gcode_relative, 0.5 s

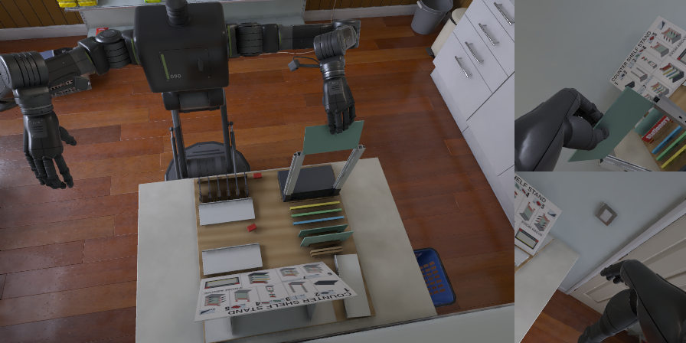R 471 -281 1278, 0 0 -100, 100 0 0, 96, tips 15 -12 123, 21 106 124, 4 106 125, -13 107 122, -28 104 102. L 418 407 1231, 36 20 -91, -93 19 -32, 0, tips 15 -41 124, 20 -54 126, 4 -52 126, -13 -49 122, -27 -49 109. Base. Camera 930 76 1981, -47 11 -88, 15 99 4

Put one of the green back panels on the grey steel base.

T2 G91 G1 X12.7 Y-0.3 Z0.9 A-0.1 B9.2 C0.4 S0.0
